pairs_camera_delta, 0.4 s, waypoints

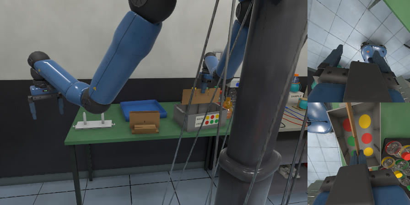R 330 -77 1369, -15 94 30, -35 -33 88, 6. L -454 46 868, -3 94 35, 82 -18 54, 94. Base. Camera 636, 3 -94 -35

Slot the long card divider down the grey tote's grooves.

R: position x=-1 y=+77 z=+32 rotation rx=+1.1 ry=+0.4 rz=-1.8 grip=-6 | L: position x=+0 y=+0 z=+0 | base forward=+0 left=+0 turn_left=+0.0
